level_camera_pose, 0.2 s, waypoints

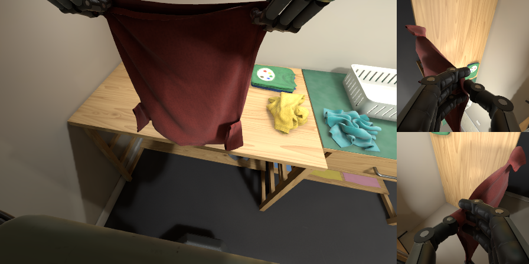R 122 106 345, -23 74 63, -14 61 -78, 0, tips 0 -5 143, 23 3 144, 0 10 147, -23 4 144. L -198 106 402, 36 76 54, 14 -61 78, 0, tips 0 9 144, 23 2 144, 0 -8 148, -23 1 144. Base. Head 10 52. Camera 600, 0 79 61, 100 0 0
R530526336477574563486561422000t500500500i500500500m500500500r500500500 L451527350536576554514439578000t500500500i500500500m500500500r500500500 B500500500 E500500

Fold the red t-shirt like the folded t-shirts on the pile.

Rt500506497m500492497r500501500 Lt500491496m500511495
